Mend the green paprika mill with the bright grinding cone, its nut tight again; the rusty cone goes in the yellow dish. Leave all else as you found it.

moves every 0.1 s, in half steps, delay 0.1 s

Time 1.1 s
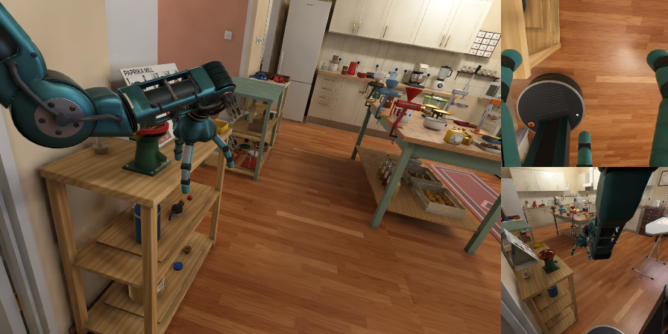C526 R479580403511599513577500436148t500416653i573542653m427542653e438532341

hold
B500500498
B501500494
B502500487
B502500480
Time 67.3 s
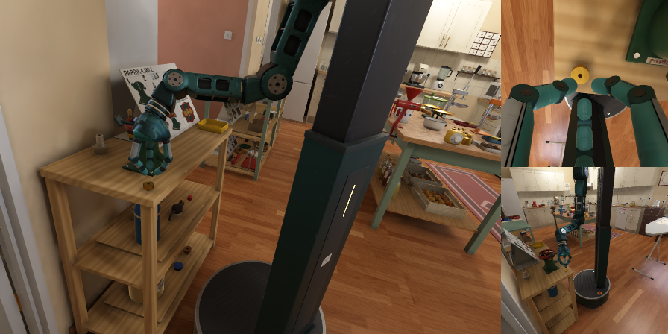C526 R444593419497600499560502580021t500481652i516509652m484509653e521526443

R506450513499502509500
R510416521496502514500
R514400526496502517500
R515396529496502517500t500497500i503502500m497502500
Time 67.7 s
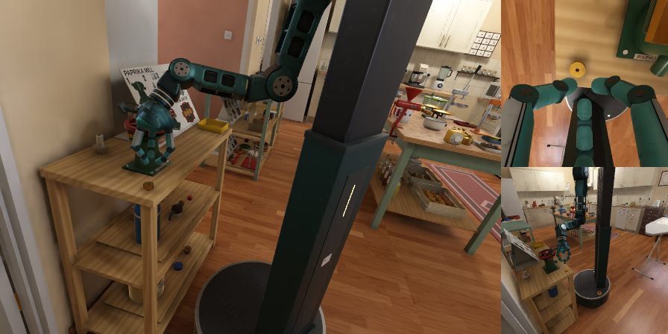C526 R445580422489599498561508579021t500481652i516509652m484509653e529527445

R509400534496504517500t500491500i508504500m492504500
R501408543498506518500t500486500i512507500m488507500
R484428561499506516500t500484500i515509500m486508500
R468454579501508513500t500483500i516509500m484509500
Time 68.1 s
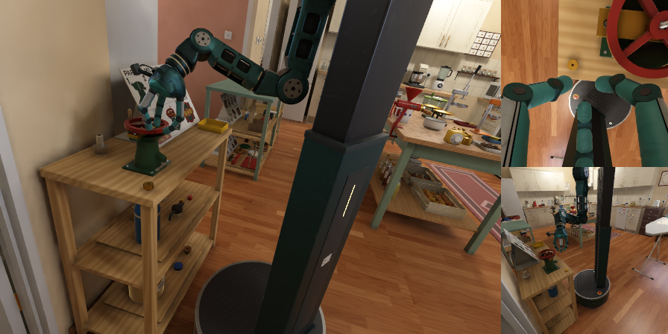C526 R446560430476597496561518577042t500470652i525514652m475514653e533527446

R454486587503510509500t500483500i516509500m484509500
R450512582506510506500t500483500i516509500m484509500
R456520565505508503500t500483500i516509500m484509500
R470516543503506502500t500482500i516509500m484509500
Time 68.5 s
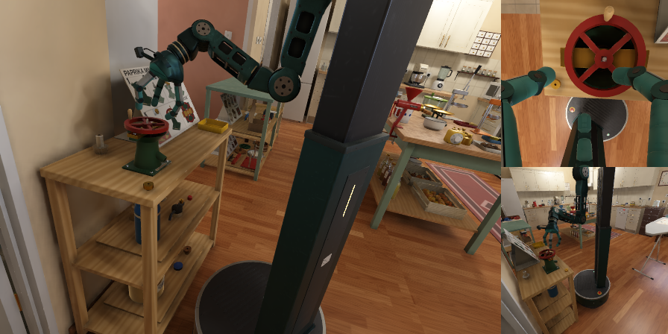C526 R438557446470595499564521573080t500451652i541524653m459524653e528527448

R484508521t500482500i516509500m484509500
R497502505502502501500t500482500i516509500m484509500
Rt500486500i516509499m484509499
Rt500488500i512507499m488507499
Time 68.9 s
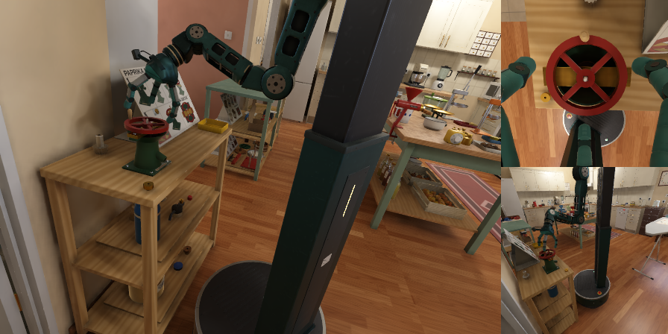C526 R433559452469595502567521572132t500425653i564537653m436537653e525526449

hold
hold
R496502500499500490500
R492502502499500480500
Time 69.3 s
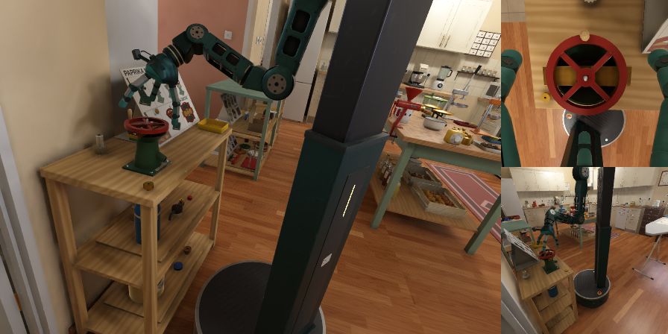C526 R434560452470595502567520572148t500416653i573542652m427542652e524526449

R486502503498500473500
R483506501500500467500
R484512499499500468500
R488520500498500473500
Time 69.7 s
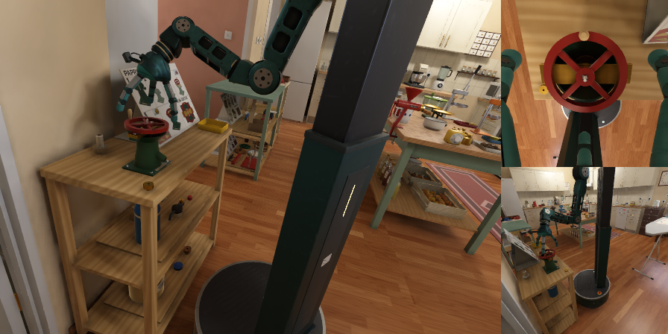C526 R432560452487599501569508572148t500416653i573542652m427542652e513524451

R496532500498500484500
R500538500
R502540501500500500500
R502536501
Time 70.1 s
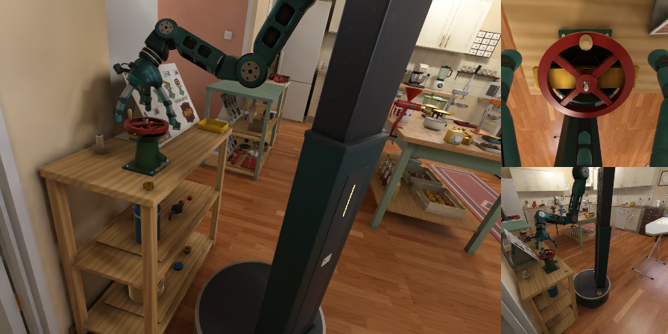C526 R430568452500600500570500572148t500416653i573542652m427542652e507521452

R500524500
hold
hold
Rt500503500i497498501m503498501
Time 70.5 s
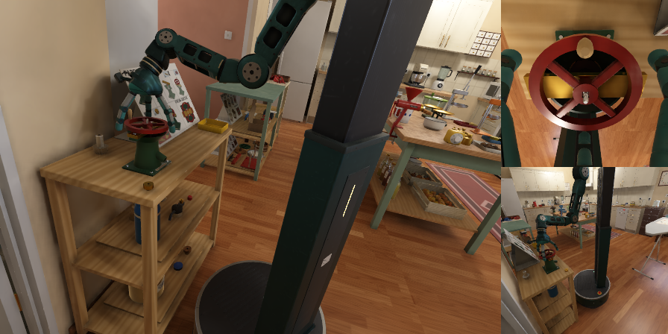C526 R430572452500600500570500572148t500416653i573542652m427542652e507522452

Rt500508500i492495501m508495501
Rt500512500i489494500m511494500
Rt500510500i490494500m509495500
Rt500507499i492495499m508495499
